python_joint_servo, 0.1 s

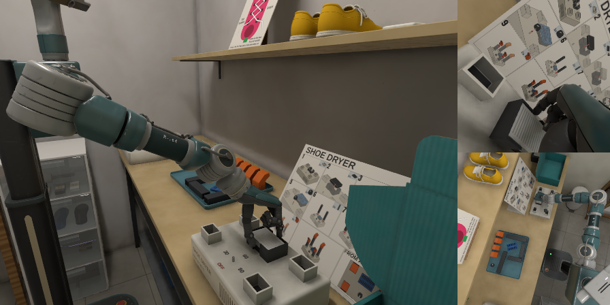R joints 60 94 -89 97 48 -29 28, 441 -570 107, 0 -34 -94, 100 -2 0, 41, tips 15 8 124, 15 85 125, 7 44 72, -10 41 63, -22 40 55. Torso joints 750. Base. Camera 93 -1032 497, 45 84 -30, 88 -48 -1
arm.servo_j([1.044, 1.647, -1.553, 1.691, 0.842, -0.505, 0.483])
arm.gripper.move(0.041)
arm.move_thumb(0.015, 0.008, 0.124)
arm.move_index(0.015, 0.085, 0.125)
arm.move_middle(0.007, 0.044, 0.072)
arm.move_ring(-0.010, 0.041, 0.063)
arm.move_little(-0.022, 0.040, 0.055)
torso.move(0.750)
base.move(0.000, 0.000, 0.000)

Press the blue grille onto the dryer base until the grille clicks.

arm.servo_j([1.063, 1.680, -1.501, 1.763, 0.897, -0.573, 0.419])
arm.move_index(0.015, 0.084, 0.125)
arm.move_middle(0.007, 0.044, 0.074)
arm.move_ring(-0.010, 0.041, 0.065)
arm.move_little(-0.021, 0.039, 0.059)
